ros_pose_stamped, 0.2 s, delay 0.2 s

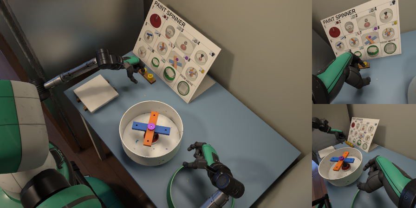R 458 -237 173, -33 55 -77, 86 52 0, 27, tips 15 18 124, 15 75 125, 6 43 74, -10 40 66, -22 39 60. L 568 187 116, 13 -31 -94, -96 -28 -4, 23, tips 15 -20 124, 15 -73 125, 6 -44 74, -10 -40 66, -21 -39 60. Base. Camera 131 -439 1096, 35 40 -85, 77 -64 1
right_pose: {position: {x: 0.4583, y: -0.2366, z: 0.1729}, orientation: {x: -0.462, y: -0.819, z: -0.170, w: 0.296}}
right_gripper: {position: 0.0267}
right_thumb: {thumb_x: 0.0155, thumb_y: 0.0176, thumb_z: 0.1243}
right_index: {index_x: 0.0147, index_y: 0.0754, index_z: 0.1254}
right_middle: {middle_x: 0.0061, middle_y: 0.0433, middle_z: 0.0738}
right_ring: {ring_x: -0.0098, ring_y: 0.0402, ring_z: 0.0662}
right_little: {little_x: -0.0216, little_y: 0.0387, little_z: 0.0597}
left_pose: {position: {x: 0.5680, y: 0.1866, z: 0.1156}, orientation: {x: 0.786, y: -0.594, z: 0.149, w: 0.085}}
left_gripper: {position: 0.0231}
left_thumb: {thumb_x: 0.0152, thumb_y: -0.0201, thumb_z: 0.1240}
left_index: {index_x: 0.0153, index_y: -0.0727, index_z: 0.1252}
left_middle: {middle_x: 0.0061, middle_y: -0.0435, middle_z: 0.0739}
left_ring: {ring_x: -0.0096, ring_y: -0.0402, ring_z: 0.0658}
left_little: {little_x: -0.0214, little_y: -0.0392, little_z: 0.0598}
base: {forward: 0.0000, left: 0.0000, turn_left: 0.000}

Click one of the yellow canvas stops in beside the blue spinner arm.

right_pose: {position: {x: 0.4583, y: -0.2371, z: 0.1728}, orientation: {x: -0.462, y: -0.819, z: -0.170, w: 0.296}}
right_gripper: {position: 0.0268}
right_thumb: {thumb_x: 0.0151, thumb_y: 0.0170, thumb_z: 0.1248}
right_index: {index_x: 0.0146, index_y: 0.0754, index_z: 0.1254}
right_middle: {middle_x: 0.0062, middle_y: 0.0435, middle_z: 0.0736}
right_ring: {ring_x: -0.0098, ring_y: 0.0402, ring_z: 0.0659}
right_little: {little_x: -0.0214, little_y: 0.0387, little_z: 0.0597}
left_pose: {position: {x: 0.6087, y: 0.2713, z: 0.0928}, orientation: {x: 0.799, y: -0.563, z: 0.182, w: 0.102}}
left_gripper: {position: 0.0232}
left_thumb: {thumb_x: 0.0154, thumb_y: -0.0201, thumb_z: 0.1239}
left_index: {index_x: 0.0151, index_y: -0.0729, index_z: 0.1252}
left_middle: {middle_x: 0.0060, middle_y: -0.0443, middle_z: 0.0738}
left_ring: {ring_x: -0.0097, ring_y: -0.0396, ring_z: 0.0658}
left_little: {little_x: -0.0212, little_y: -0.0395, little_z: 0.0594}
base: {forward: 0.0000, left: -0.0001, turn_left: 0.000}
